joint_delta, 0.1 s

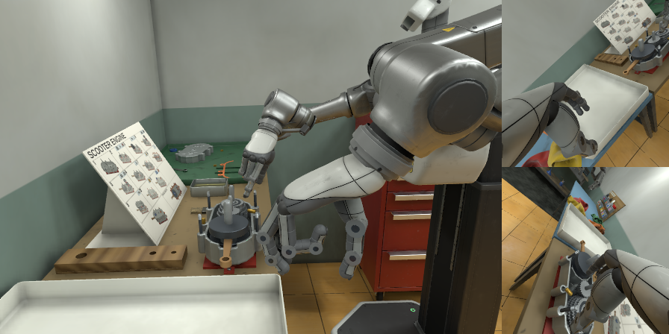R joints 67 27 -60 125 45 -80 30, 532 106 921, 25 -5 -97, 37 93 5, 64, tips 10 -4 134, 16 105 136, 7 47 80, -11 43 71. L joints 28 129 -43 112 137 -35 -24, 459 599 1002, 0 0 -100, -97 25 0, 58, tips 13 -14 134, 26 -88 135, 7 -88 135, -11 -44 71. Torso joints 612. Base. Camera 527 974 1243, 1 -96 -30, -100 0 -4

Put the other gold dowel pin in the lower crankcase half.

R487550533521523494505488t502509499i500491499m500500500r500500500 L500500500500500500500501t500500500i500500500m500499500r500500500 B500500500
